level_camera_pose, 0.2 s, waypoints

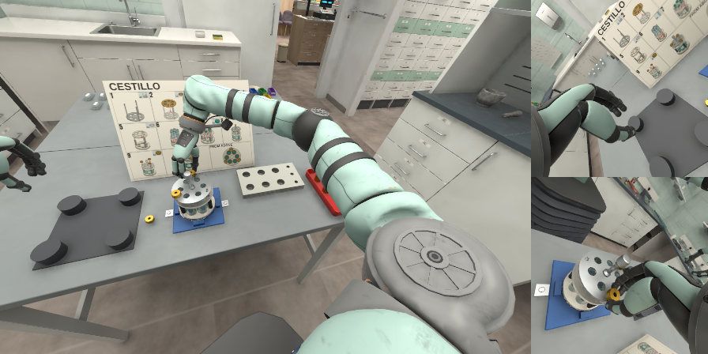R -174 380 371, 0 100 0, -45 0 -89, 17, tips 12 25 105, 20 55 105, 6 54 105. L -418 294 243, 1 100 0, 30 0 -95, 28, tips 13 -19 105, 20 -59 106, 5 -60 106. Base. Camera 495, 7 71 70, 100 -9 0
R457595343500600500455500411017t500500500i500500500m500500500 L395573311501600500530500405028t500500500i500500500m500500500 B500500500

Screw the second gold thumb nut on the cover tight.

R457595343500600500423500436001t501505498i499498499m500499500 L396573311500600500530500405028
